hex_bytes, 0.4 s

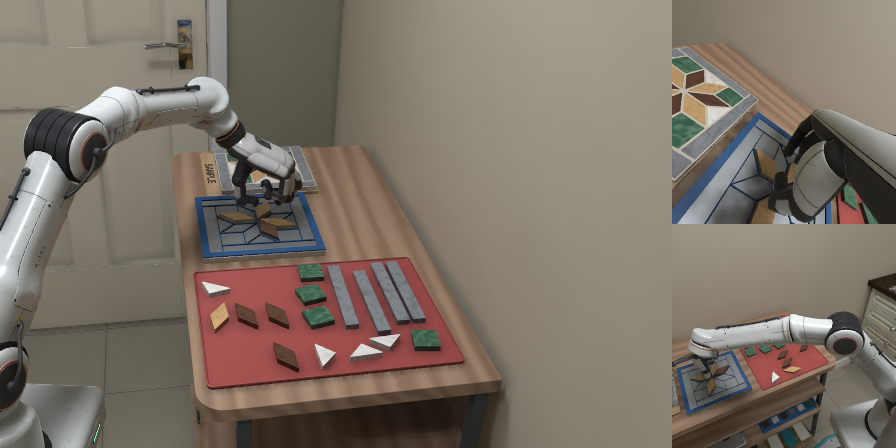R -100 849 1515, 0 100 0, 97 0 23, 18, tips 24 39 154, 24 94 156, 9 62 105, -14 57 94, -31 56 83. Base. Camera 891, 3 50 86, 100 -6 0

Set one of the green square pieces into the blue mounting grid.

3CB8877D07F97FF738DE780080080080080080080080080080080080080B7F280E800800800
